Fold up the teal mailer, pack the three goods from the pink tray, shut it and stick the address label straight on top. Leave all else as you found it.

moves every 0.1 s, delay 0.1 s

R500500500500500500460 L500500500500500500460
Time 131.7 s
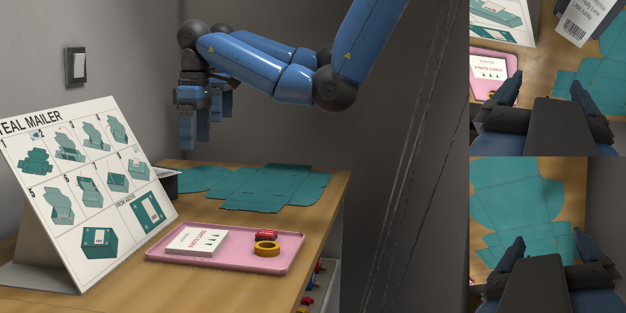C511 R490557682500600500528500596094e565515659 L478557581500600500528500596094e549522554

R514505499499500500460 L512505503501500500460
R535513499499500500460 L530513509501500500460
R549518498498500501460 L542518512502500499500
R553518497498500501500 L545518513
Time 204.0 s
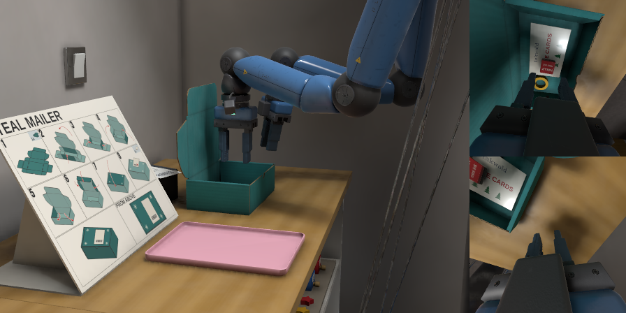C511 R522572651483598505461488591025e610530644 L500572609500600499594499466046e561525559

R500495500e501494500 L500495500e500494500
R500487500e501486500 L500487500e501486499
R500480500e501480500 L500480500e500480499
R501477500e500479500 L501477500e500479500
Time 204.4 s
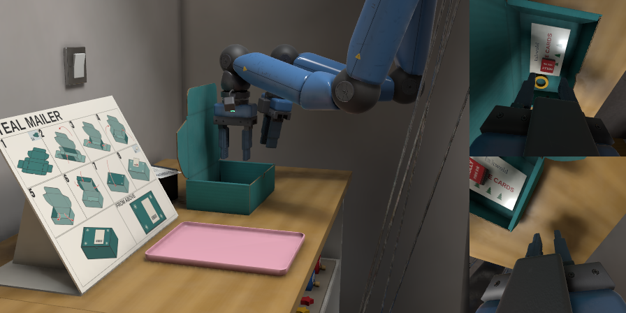C511 R522568651483598505461488591025e610525644 L500568609500600499594499466046e561520559

R500477500e500479500 L501477500e500479500
R500482500e501480500 L500482500e501480499
R500491500e501487500 L500491500e501488499
hold
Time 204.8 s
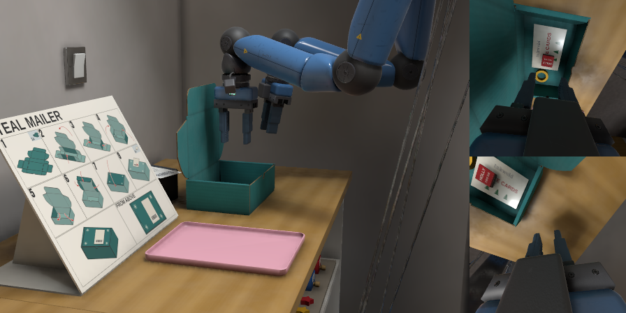C511 R522559651483598505461488591025e610517644 L500559609500600499594500466046e561512559

hold
hold
hold
R494489496490516504500 L488489478508498499480
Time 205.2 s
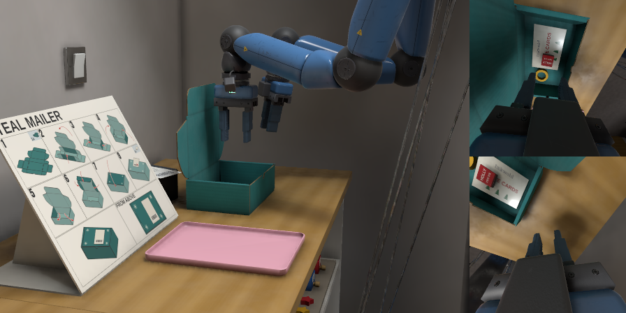C511 R522559651483598505461488591025e610517644 L500559609500600499594499466046e561512559

R488479493480532506500 L476478456515495499500
R485475491477537505500 L472475447518495499500
R485475490476536503500 L472476448517496500500
R485476491475535501500 L471476450516496501500
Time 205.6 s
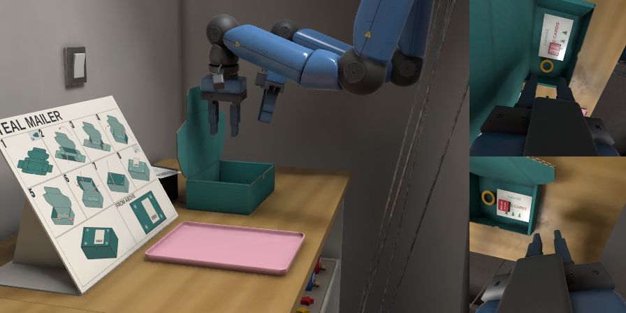C511 R517551648475596487505514599025e607517645 L491551591501598521596505472026e561514548

R485477493475533499500 L469479455514497501500
R487479495477527497500 L465489474512501496500
R490483495480522496500 L462500493510505490500
R490485495481521495500 L462504500508506488500
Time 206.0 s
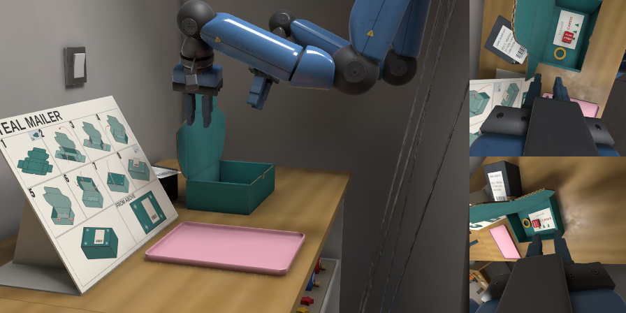C511 R511541645467588467547546576025e603517646 L476544576505591541596506474026e547509544

R486482494478523493500 L476502501505504492500
R484478492474524490500
R483478493472524486500
R482481494471523483500
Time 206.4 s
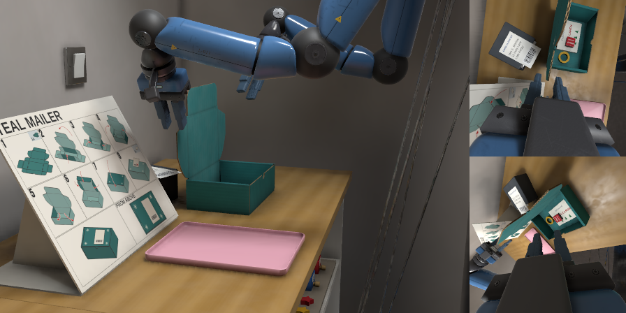C511 R504533642463578450574557536025e596515649 L467545576516587547595499470026e538505544

R477488496470522478500
R472494498469521472500
R470498500469520466500
R472501501471518465500
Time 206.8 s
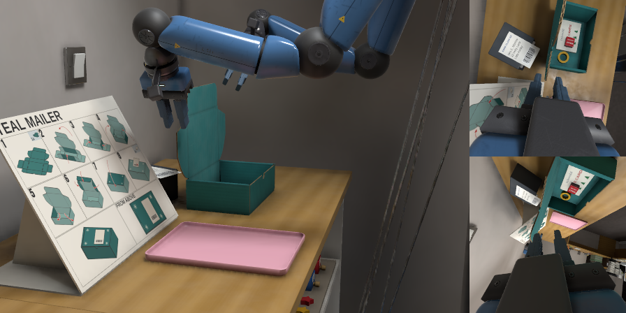C511 R494528640470563428595529486025e582511656 L468545576515587546595499470026e538505544

R483501501482511478500
hold
hold
hold
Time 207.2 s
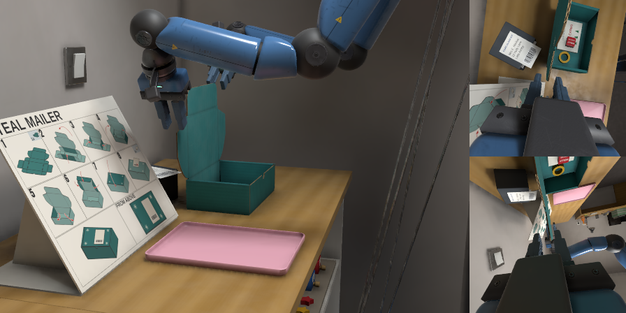C511 R487529641475553419595498470025e576508659 L468545577516587546595499470026e538505544

R501499500500500500500
hold
R498504495 L499506502
R498510486 L501514507499501499500
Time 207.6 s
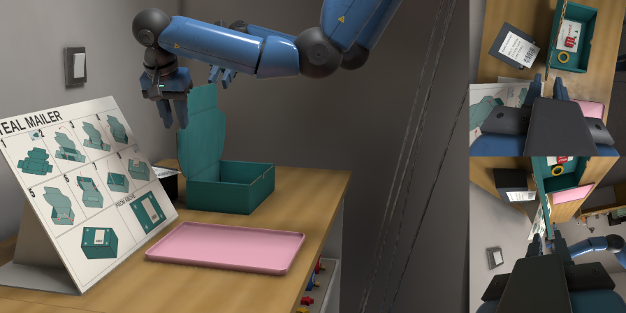C511 R488529640475553419595498470025e576508658 L468545576515587546595499470026e538505544

R498512483500501501474 L504517509499501499474
R498509487 L504513507
R499505491 L503508504
R499502495 L501505503
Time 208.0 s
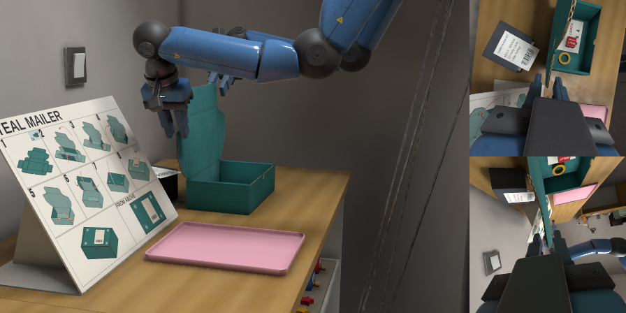C511 R487533634474553419595499469012e577509656 L469552580517587545595498469010e539505545

R499502497 L501504502
R499503496 L501504502
R504504494504500512500 L502505502500500501500
R513506491511499533500 L504505502501500504500
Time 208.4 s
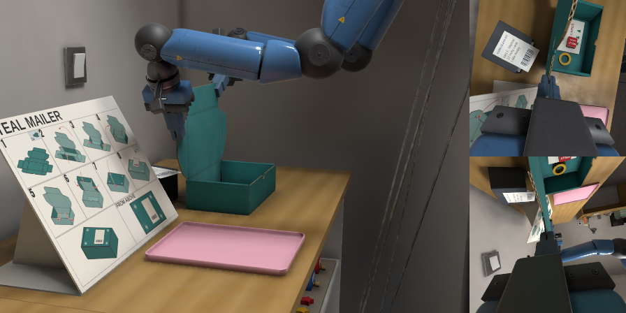C511 R487533634472553420595502468002e580510655 L469552580516588546595499469002e539506545

R518508489515499547500 L506505501501500504500
R516511490516499550500 L505505502501500502500
R510512492515499546500
R505512493513499540500 L500505503
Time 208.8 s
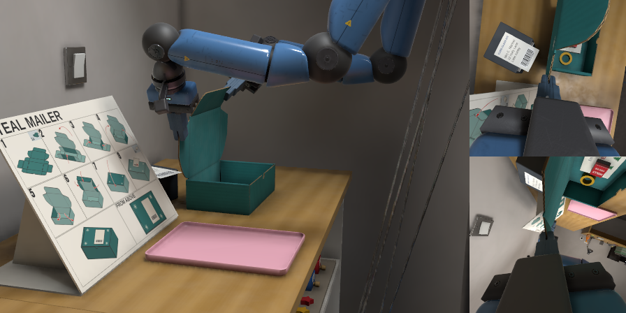C511 R494535631440539431571567477002e607517646 L471552579511588547595504469002e543508544

R502512494512499536500
R500512495511499534500
R500512495510499532500
R500512495510499531500
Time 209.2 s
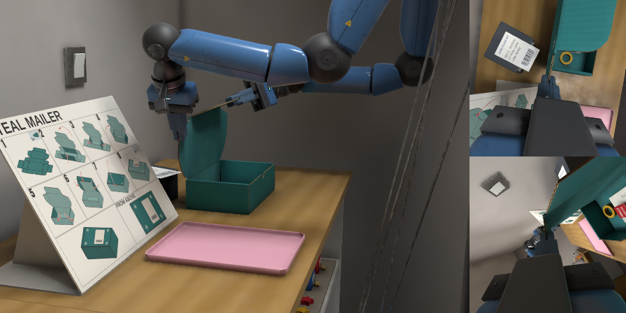C511 R496540631425513436524597492002e615517643 L470552579512588546595504469002e542507544

R498512496511499532500
R495512496511499532500
R495511496510499530540
R496504496505499513540
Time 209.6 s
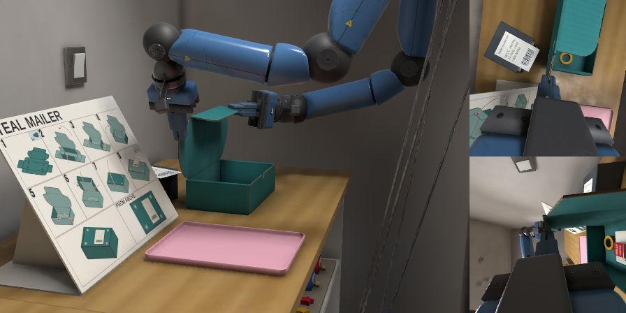C511 R497545631425483436470595509002e607517646 L470552579511588546595504469002e542507544

R498496496498499492540
R502490498493499479540
R507487504492500473528
R516488514493500478500
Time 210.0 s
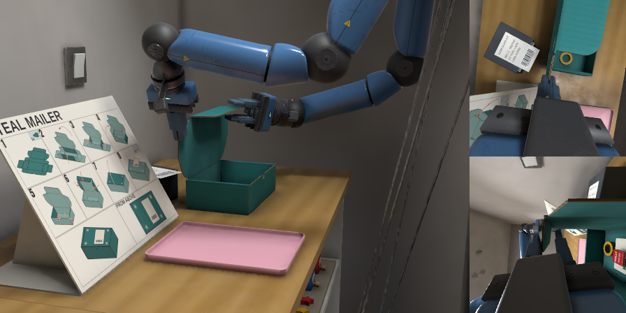C511 R497542630424494435488599504043e614517644 L470552580512588546595504469002e542507545

R523492523497500487476
R517497524515496501500
R505499520535490514500
R499501518545485519500
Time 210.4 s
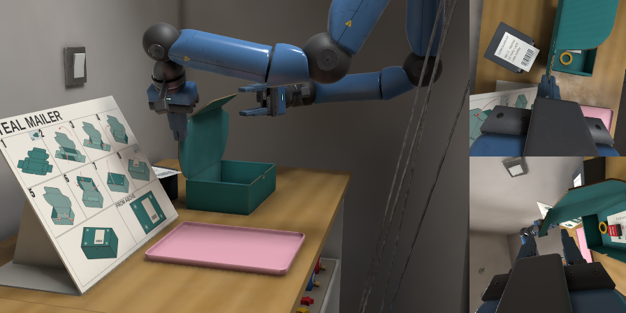C511 R505539639426510434498599517049e617517642 L470552580511588546595504469002e542507545

R498502518546483518500
R497502518545481516500
R495503517544478515500
R492505515542474513500
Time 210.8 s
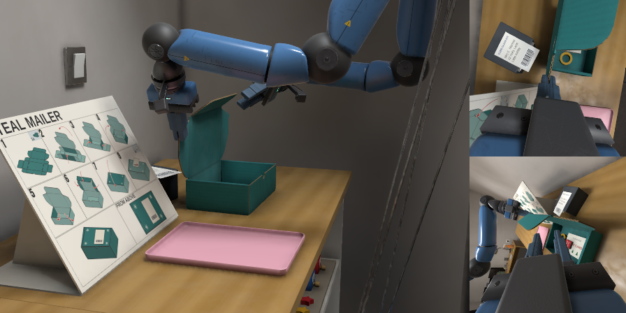C511 R504539646438539432463561570025e608517647 L470552580512588546595504469002e542507545

R490507513540471510500
R487508510536469507500
R485509507534467504500
R485509506531466501500
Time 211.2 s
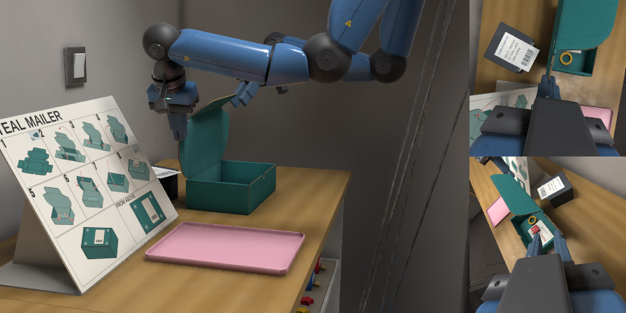C511 R500543651460570441425511565025e592514653 L470552580512588546595504469002e542507545

R486510505527466498500
R489513500517478498500
R493517494506492499474
R496517492
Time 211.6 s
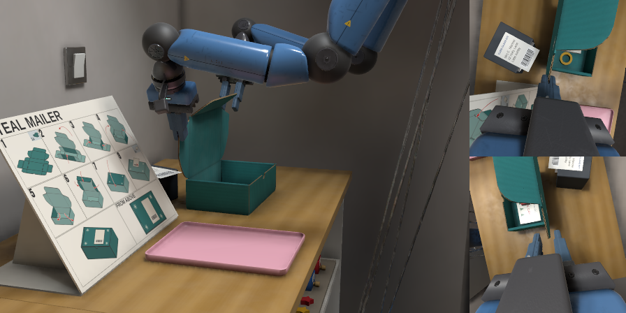C511 R495548652482587455405497531025e580510654 L470552580512588546595503469002e542507545

R497511495
R498507497
R499505497
R498504498
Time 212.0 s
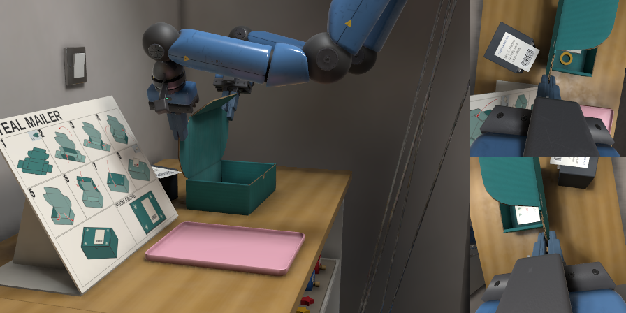C511 R494552650482588455405496531002e580510654 L470552580512588546595504469002e542507545

R499504497500502500500 L502505502501498499500
R504505494499519500500 L507505501502482499500
R509505490499538500500 L514505501502463499500
R513505486499546500500 L519505502503454499500
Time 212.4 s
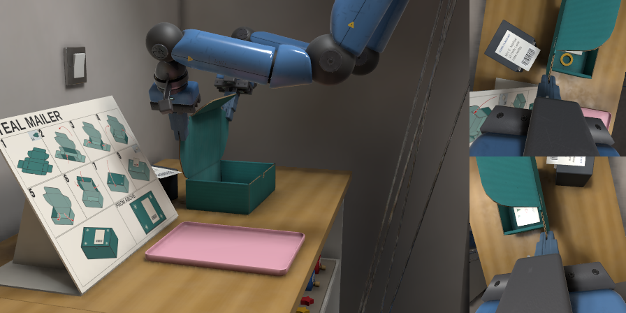C511 R495552649473587459413496549002e590514651 L472552580503588548599504488002e553512543

R513505484498548500500 L520505505503452498500
R509505483498546500500 L516505508503454498500
R504505483498543499500 L512505510502457498500
R501505484498541499500 L509505512502458498500
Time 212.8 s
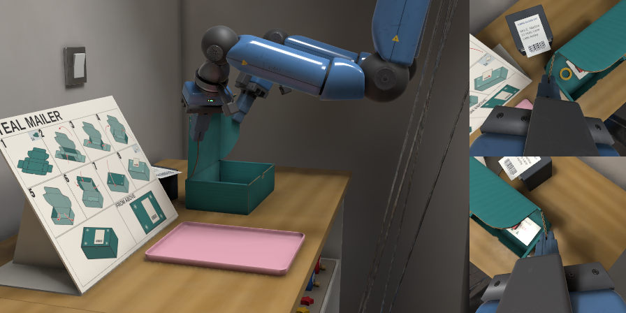C511 R500553643450585485466497594002e608517644 L480552581470586541583503555002e576517542

R499505484497541499500 L508505513502459498500
R500505484497539501500 L508505512503461500500
R503507484499534506500 L511507510505465505500
R508512486501527513500 L514512505508472512500
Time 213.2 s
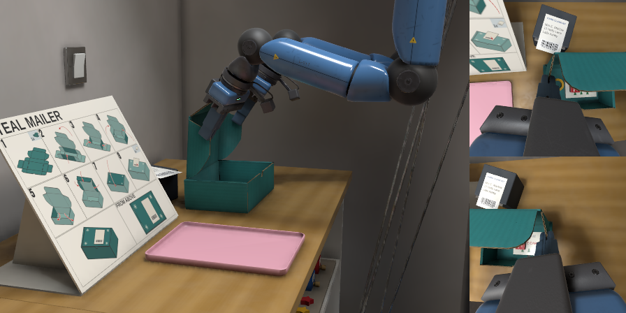C511 R501553637447583515526499597002e610517643 L484553586449584519537501593002e586517539

R516518489504516522500 L518518499511484521500
R521520492506506525500 L521520494511493524500
R518517495505501520500 L517517494507499519500
R510513498504500514500 L510512496504501514500
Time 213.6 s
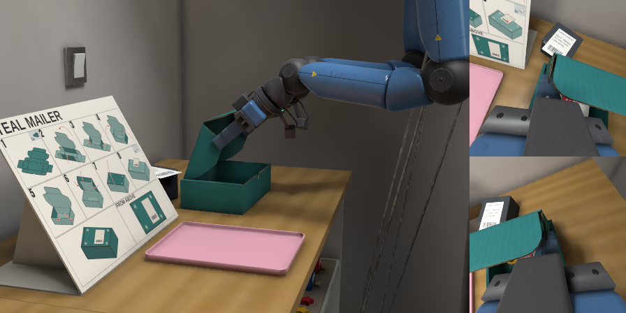C511 R507559632427560532543505590002e623517648 L492559585422560518518494598002e602514527

R505511500504499511500 L505510497503501512500
R506511500505499510500 L504510497503501511500
R507510500505499511500 L505509497503501511500
R508510500504498511500 L507509497502501511500
